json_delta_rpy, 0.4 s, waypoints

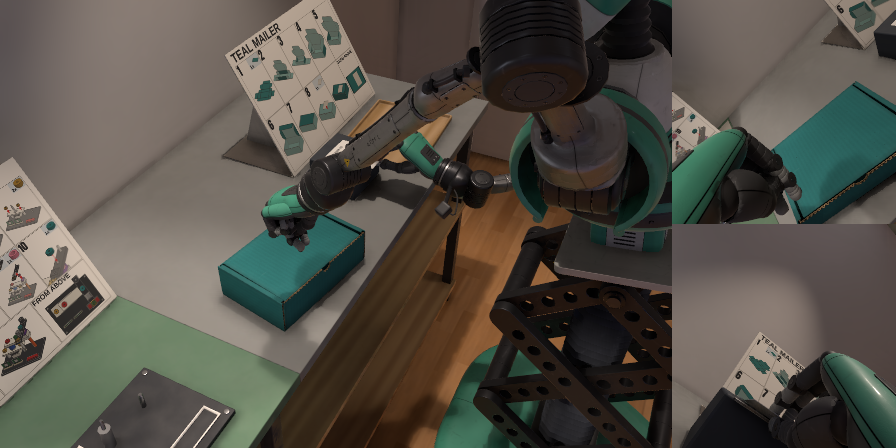R 486 -83 824, 90 -5 -42, 42 -1 91, 0, tips 15 39 124, 22 52 125, 4 52 125, -13 50 122, -27 49 109. L 443 307 916, -1 -1 -100, -97 25 0, 0, tips 15 -67 113, 23 -43 122, 5 -37 118, -10 -44 56, -22 -42 51. Base. Camera 9 998 1635, 36 -68 -64, -89 -46 -1

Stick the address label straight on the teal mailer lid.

{"right": {"position": {"x": 4.4, "y": 0.4, "z": 80.9}, "rotation": {"roll": 0.2, "pitch": 0.1, "yaw": 0.0}, "thumb": {"thumb_x": 0.7, "thumb_y": 7.5, "thumb_z": -2.3}, "index": {"index_x": -0.5, "index_y": -4.3, "index_z": -1.5}, "middle": {"middle_x": 0.2, "middle_y": -3.1, "middle_z": -1.7}, "ring": {"ring_x": -0.2, "ring_y": -1.9, "ring_z": -0.6}, "little": {"little_x": 0.0, "little_y": 0.1, "little_z": 0.0}}, "left": {"position": {"x": -0.2, "y": 0.0, "z": 0.3}, "thumb": {"thumb_x": 3.2, "thumb_y": -8.6, "thumb_z": -5.5}, "index": {"index_x": -4.1, "index_y": 10.9, "index_z": -5.9}, "middle": {"middle_x": -0.1, "middle_y": 2.7, "middle_z": -1.7}, "ring": {"ring_x": -0.1, "ring_y": 0.3, "ring_z": 0.0}, "little": {"little_x": -0.4, "little_y": -0.1, "little_z": 0.5}}}
